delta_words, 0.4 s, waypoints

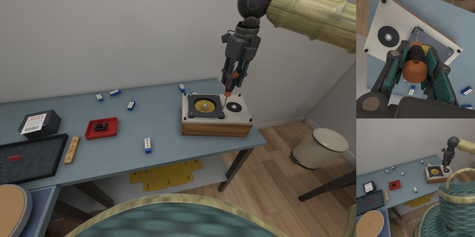R 198 276 463, 1 100 0, -97 1 -23, 31. Base. Head 3 46. Camera 567, 0 72 70, 100 0 0

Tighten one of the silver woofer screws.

R down 5 tipaway 0 close 31 B500500499
